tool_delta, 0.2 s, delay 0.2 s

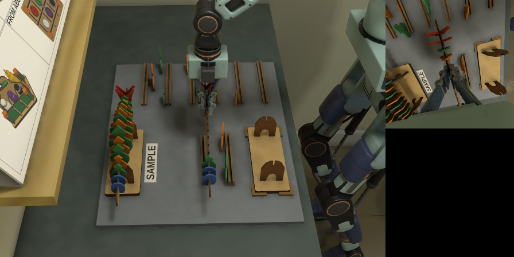R 28 969 1011, 0 100 -2, 100 0 2, 3. Base. Camera 1097, -1 72 70, 100 1 0

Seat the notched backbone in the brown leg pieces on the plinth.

R495578448499494499497
